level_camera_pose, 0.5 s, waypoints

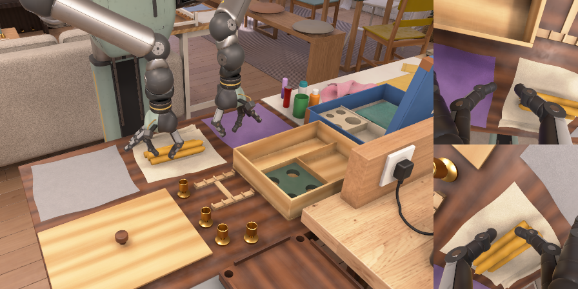R -154 643 933, -3 100 3, -98 -3 22, 28, tips 0 -24 145, 23 103 129, 0 22 147, -23 102 129. L 39 614 1016, -1 100 0, -80 0 -60, 28, tips 0 23 145, 23 -102 129, 0 -22 147, -23 -103 129. Base. Camera 1505, 0 55 84, 100 0 0
R462661483497600503402497522028t500500500i500500500m500500500r500500500 L510654504499600500420500440028t500500500i500500500m500500500r500500500 B500500500

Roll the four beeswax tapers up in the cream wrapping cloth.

R459663476499600501401499487028i500499500 L504656496500600500421499439028m500499500
